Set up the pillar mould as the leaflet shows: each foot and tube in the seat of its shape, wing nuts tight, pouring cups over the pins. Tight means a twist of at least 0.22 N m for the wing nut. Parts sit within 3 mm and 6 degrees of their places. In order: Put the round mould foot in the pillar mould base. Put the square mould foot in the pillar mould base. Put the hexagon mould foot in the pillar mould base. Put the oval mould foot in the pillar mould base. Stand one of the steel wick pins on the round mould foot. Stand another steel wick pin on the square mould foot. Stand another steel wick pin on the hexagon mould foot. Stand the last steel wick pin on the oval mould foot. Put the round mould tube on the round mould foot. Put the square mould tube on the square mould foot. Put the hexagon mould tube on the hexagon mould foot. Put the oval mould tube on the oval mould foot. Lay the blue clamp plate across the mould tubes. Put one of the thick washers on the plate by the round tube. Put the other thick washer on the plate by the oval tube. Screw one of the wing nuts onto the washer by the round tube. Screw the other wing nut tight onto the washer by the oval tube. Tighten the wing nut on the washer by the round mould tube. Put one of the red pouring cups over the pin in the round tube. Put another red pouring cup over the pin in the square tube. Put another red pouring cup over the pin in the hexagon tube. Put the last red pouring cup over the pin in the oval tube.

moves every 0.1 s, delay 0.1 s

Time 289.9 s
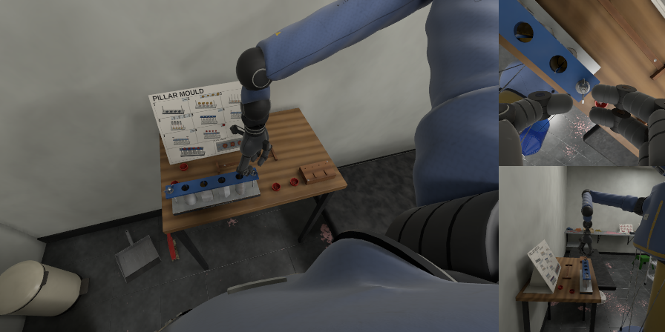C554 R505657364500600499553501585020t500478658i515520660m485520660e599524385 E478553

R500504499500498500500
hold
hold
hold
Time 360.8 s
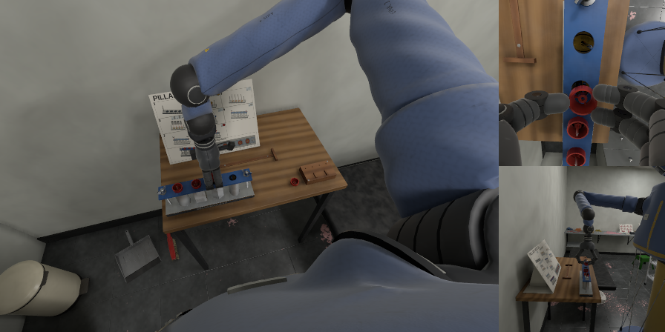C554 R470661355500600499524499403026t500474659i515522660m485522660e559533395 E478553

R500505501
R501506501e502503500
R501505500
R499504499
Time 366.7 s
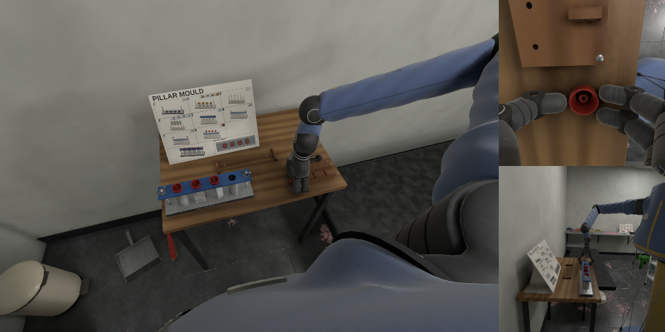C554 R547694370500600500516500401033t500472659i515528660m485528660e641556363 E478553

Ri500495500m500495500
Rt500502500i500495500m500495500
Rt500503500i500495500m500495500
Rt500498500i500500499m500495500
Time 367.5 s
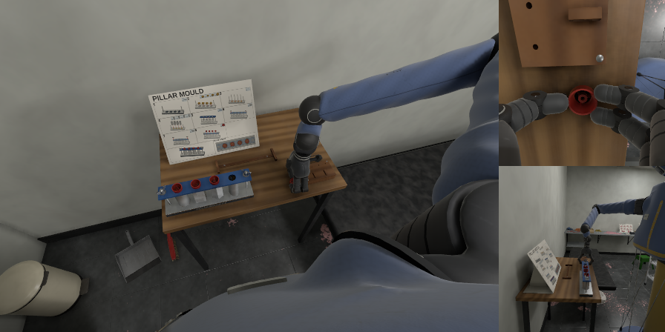C554 R547694370500600500516500401027t500473658i515523660m485522660e641556363 E478553

Ri500497499m500498499
hold
hold
R500494499
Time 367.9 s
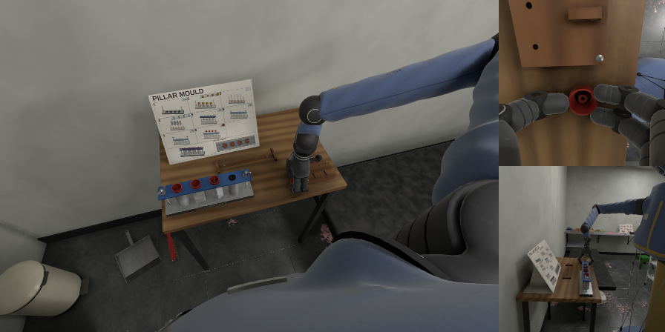C554 R547694370500600500516500401026t500474658i515523660m485521660e641556363 E478553

R500488498
R498478498
R496468498i500497499
R491458497t500503499
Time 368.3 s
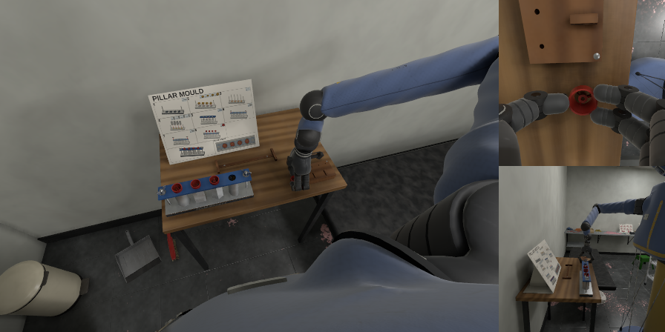C554 R547685370500600500516500401026t500474658i515523660m485521660e643553361 E478553

R485453496500499500500i500496499m500497499e496479503
R475453494t500504499
R466457493500499499500
R457465492499498499500
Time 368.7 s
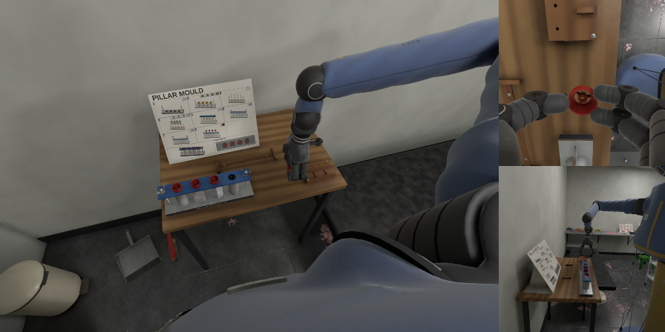C554 R539668368499600501517501401026t500474658i515522660m485521660e640545364 E478553

R451473491499498499500
R448481489e448485532
R446487488500498500500
R445490489
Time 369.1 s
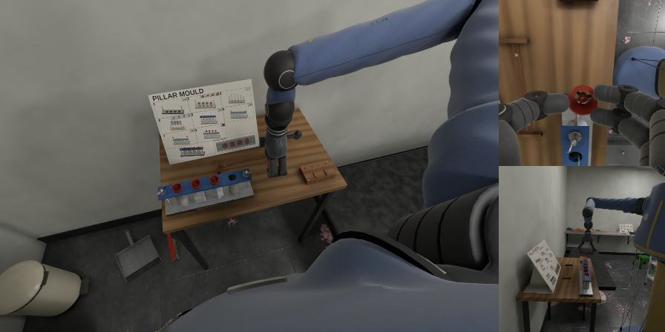C554 R515658364500600501520500402026t500474659i515522660m485521660e614538380 E478553

R446492488500498500500e444492524
R447491489500498500500e441477520
R449491489500498501500e442477514
R456492491e455488509
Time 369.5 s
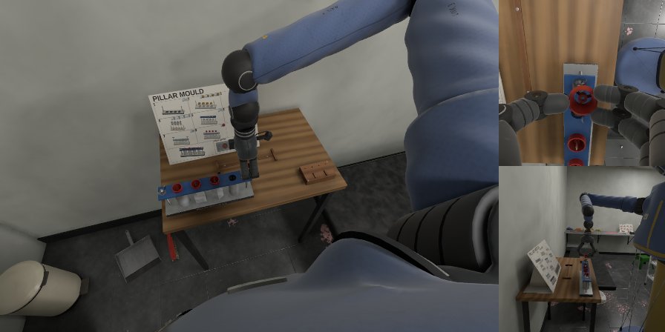C554 R493655360501600501523501403026t500474659i515522660m485521660e586529390 E478553

R465494492500499501500e467497506
R477495494
R487497496
R494498498
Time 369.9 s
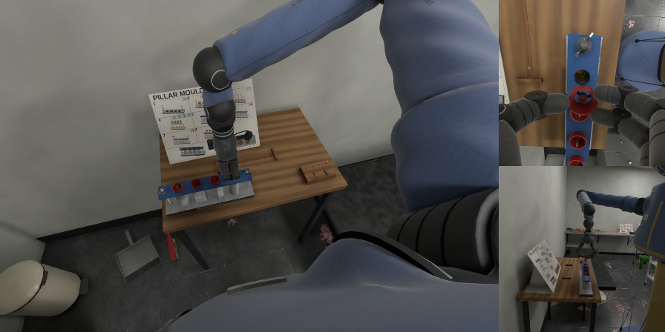C554 R482652359500600501523501403026t500474659i515522660m485521660e575527392 E478553

Ri500495498
hold
R499499498500499500500
hold
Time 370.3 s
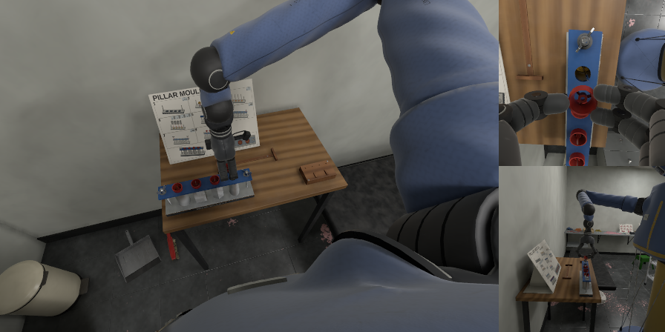C554 R481652359500600501523501403026t500474659i515522660m485521660e574527392 E478553

R499499499500500500500
R500499499
R503500497
R507501496
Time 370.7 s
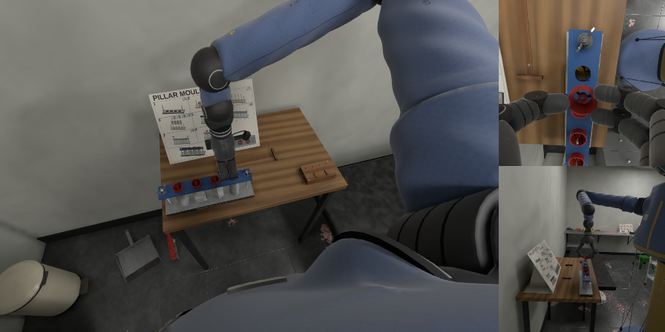C554 R482653358500600500524500403026t500474659i515522660m485521660e575528392 E478553

R508502496
R507502497
R504502498
R500502498
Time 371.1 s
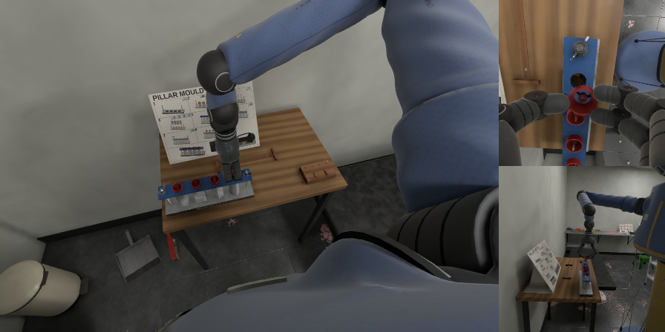C554 R485654358500600500524500403026t500474659i515522660m485521660e578529392 E478553

R499505498500501499500
R499509498
R499509499500500500500
R500506499
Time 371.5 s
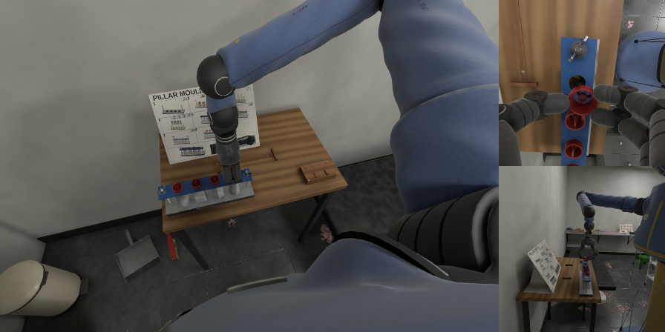C554 R485658358500600500523500403026t500474659i515522660m485521660e577532393 E478553

R500503499
R500502498
R499502498
R499503499
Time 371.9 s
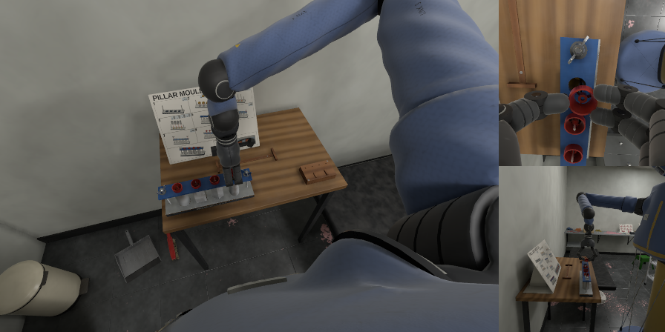C554 R485659357500600500523500403026t500474659i515522660m485521660e577533393 E478553

R500504501
R501504503e507502500
R502505504
R502505504
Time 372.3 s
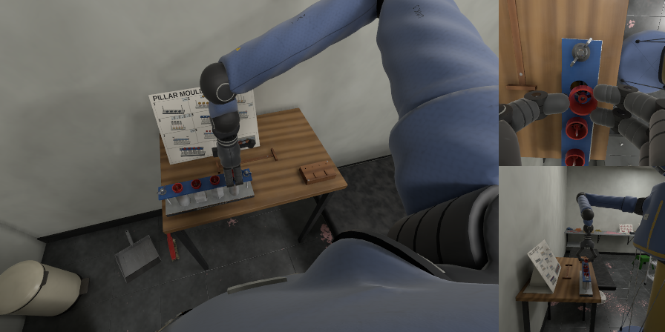C554 R485663359500600500523500403026t500474659i515522660m485521660e577535393 E478553

R501506502
R500505501
R500505500
R500504499
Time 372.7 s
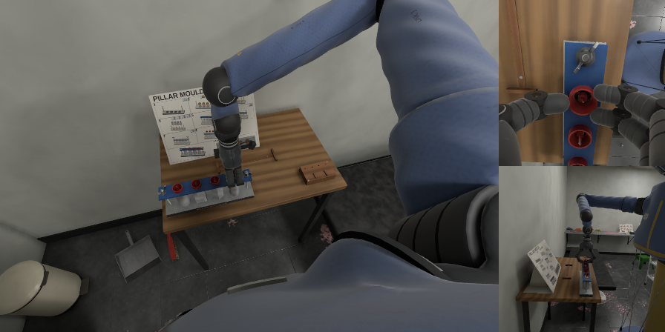C554 R486666360500600500523500403026t500474659i515522660m485521660e578537393 E478553

R499503498
R499503498
hold
hold
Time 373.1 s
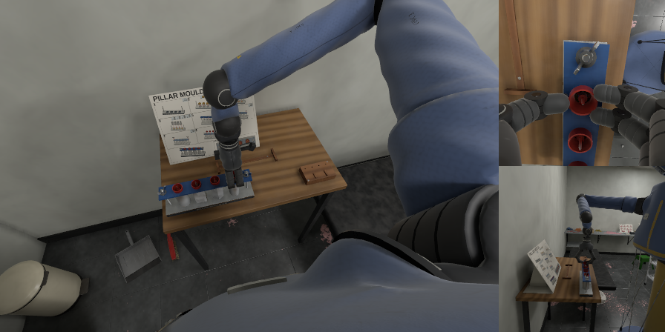C554 R486667360500600500523500403025t500474658i515522660m485521660e578538393 E478553

hold
Rt500501500i500498499m500499500
R500499499t500499500i500499500m500499500
R500498499t500498500i500502500m500502500
R500497498t500497500i500503500m500503500
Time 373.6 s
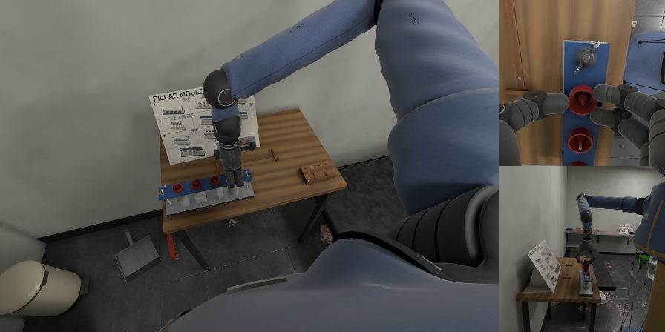C554 R486667360500600500523500403027t500472659i515522660m485521660e578538393 E478553

R500494498t500497500i500504500m500505500
R500490499t500493500i500508500m500509500
R500482499t500496500m500508500
R502475499e510483496
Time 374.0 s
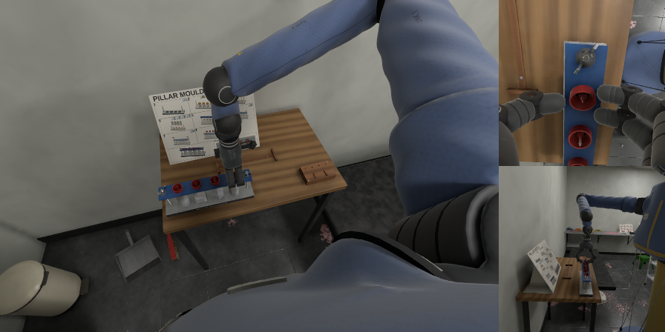C554 R486663360500600500523500403040t500467659i515529660m485529660e579535393 E478553

R514470502e525480492
R527470505i500501500e541482488
R535472507e547484484
R536475507
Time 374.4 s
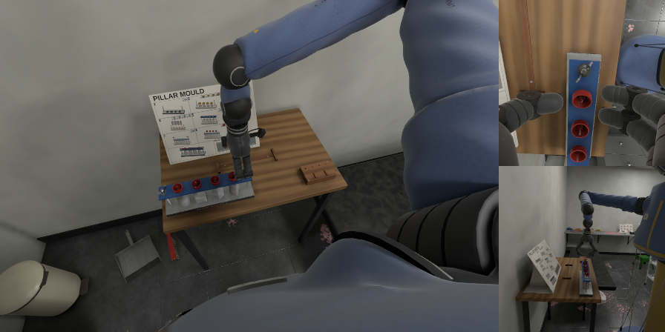C554 R496650363500600500523500403043t500466659i515532660m485532660e593526388 E478553

R530479507
R523483505e529487486
R515489503e518482489
R508492501e510485492
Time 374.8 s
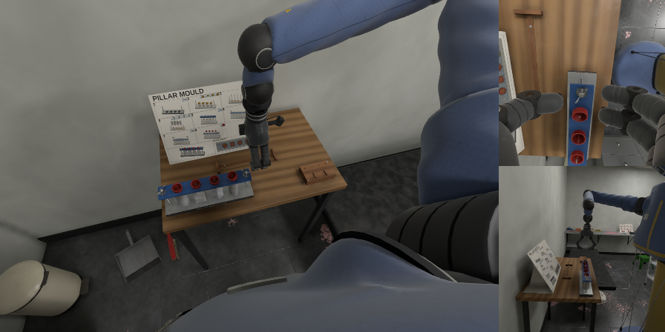C554 R507643365499600500523500403043t500466659i515532660m485532660e605520382 E478553

R503496499e506493495
R501498499e504499498
Re504503499
hold
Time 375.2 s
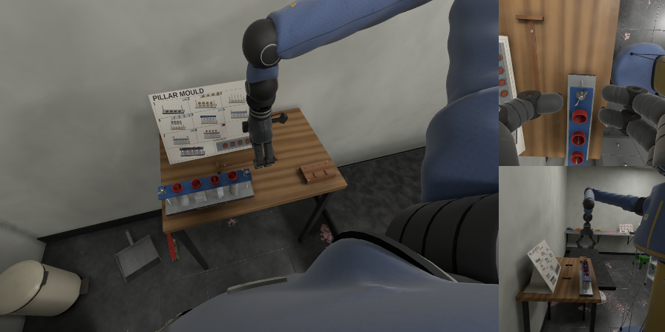C554 R508642366500600500523500403043t500466659i515532660m485532660e607518381 E478553

R499498498t500497500i500504501m500504501
R498494498t500494507i500512514m500512514
R497492496t500486517i500511516m500511516
R491498489t500488516
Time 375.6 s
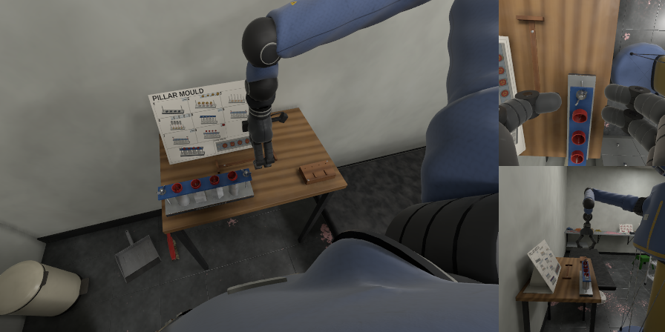C554 R508641365500600500523500403060t500460666i515542672m485542672e606517381 E478553

R483507481i500506507m500506507
R477516475i500504503m500504503
R475521472e461511515
R477521473500499500500t500500499
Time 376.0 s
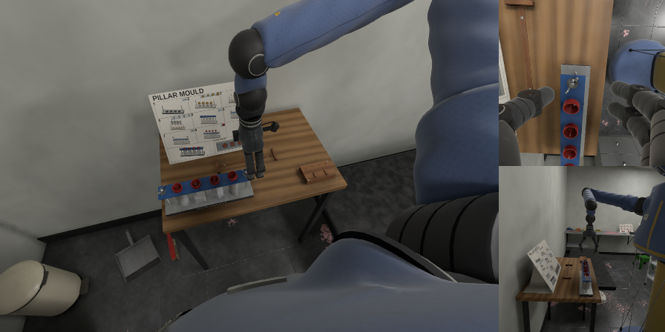C554 R499647356500600500523500403074t500452677i515548678m485548678e591519387 E478553

R481516477t500499500
R487510484
R493506490
R497502495
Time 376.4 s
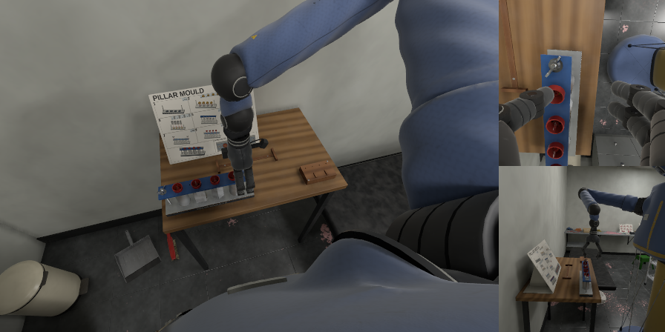C554 R493652349500600500524500403074t500451677i515548678m485548678e581523390 E478553

hold
hold
R499499499
R499501499
R499504499
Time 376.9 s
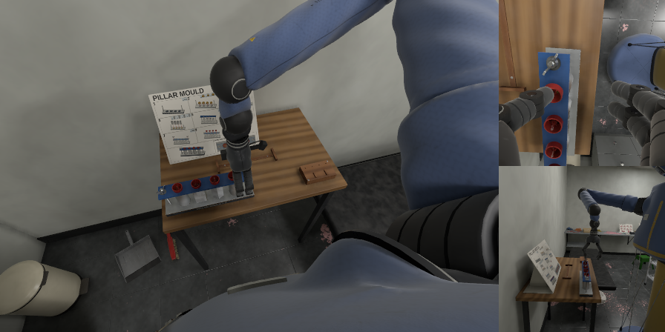C554 R493653349500600500524500403074t500451677i515548678m485548678e581523391 E478553

R499505499
R499505498
R499504498
R500504499
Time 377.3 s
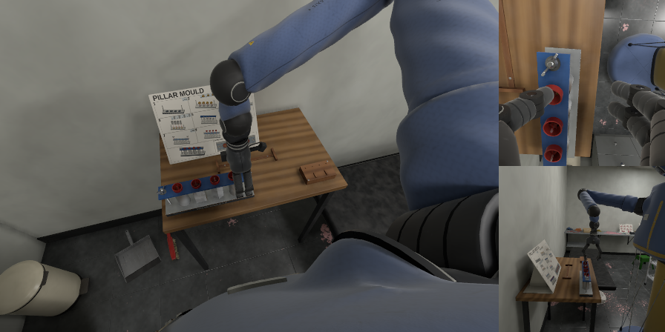C554 R493655349500600500524500403074t500451677i515548678m485548678e580526391 E478553

R500504499
R499503499
R499502499
R500502498
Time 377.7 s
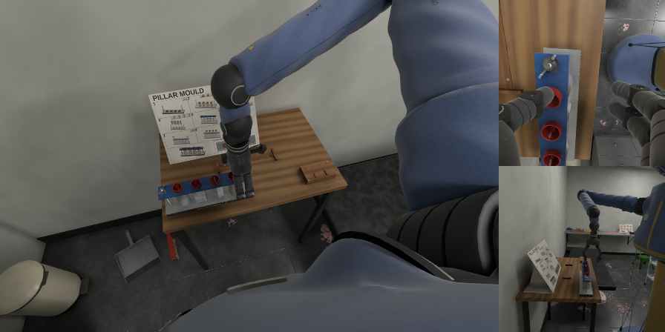C554 R493657349500600500524500403074t500451677i515548678m485548678e580527391 E478553

R500502498
R500501499
R499499498
hold
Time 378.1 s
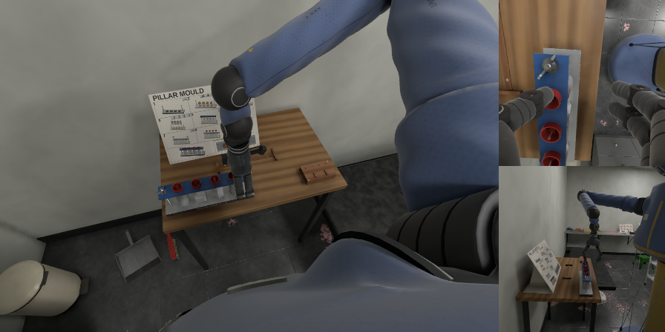C554 R493658349500600501524501403075t500451676i515548678m485548678e580528392 E478553

R499499499
hold
hold
hold
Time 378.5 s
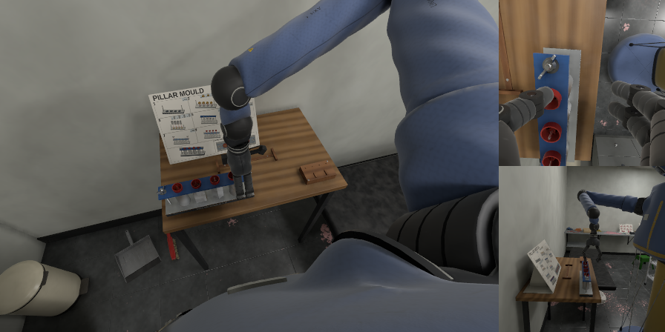C554 R493658349500600500524500403075t500451677i515548678m485548678e580528392 E478553

hold
hold
R499495498t500505494i500494493m500494493
R499491499t500510489i500488484m500488484
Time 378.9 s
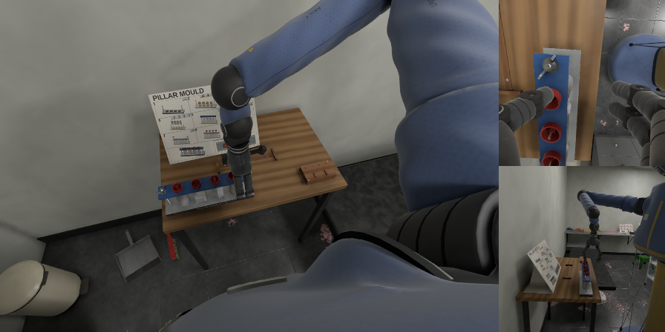C554 R493658349500600500524500403074t500451676i515547678m485547678e580527391 E478553

R496487502500501497500t500513483i500488483m500488483
R493486506500501494500t500509493i500500501m500500501
R486493511500500491500t500503500i500501503m500501503
R482504515500500488500t500497502i500498496m500498496e448484504
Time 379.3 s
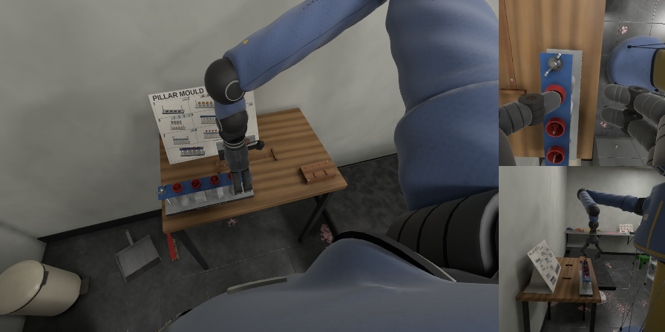C554 R491653352505600500523499403051t500464663i515538667m485538667e571523392 E478553

R482508517500500487500t500498497i500496492m500497492e437478500
R483507515501500488500t500501494i500497494m500498494e444484499
R488505510501500491500t500501498i500501501m500501501e459491498
R494502505501500495500t500503499i500500501m500499501e474493497
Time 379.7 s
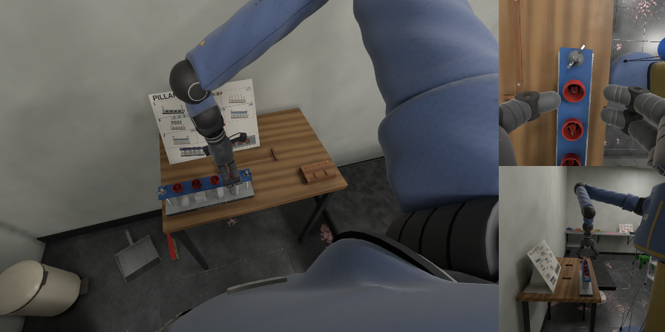C554 R485657359523597499523494403048t500464660i515534661m485535661e548515392 E478553

R498500502t500501499i500501500m500501500e488495498
R499499500t500500502i500499498m500498498
Rt500499500m500499498
Rt500500499i500501500m500499500
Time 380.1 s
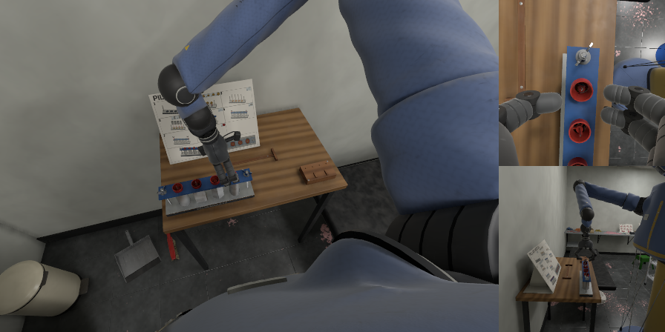C554 R484657360526597500522494403047t500464661i515534661m485534661e545514392 E478553

Rt500503496i500498499m500499499
Rt500501498i500500499
R500499498501500499500i500499499m500500499
R501504498503499497500
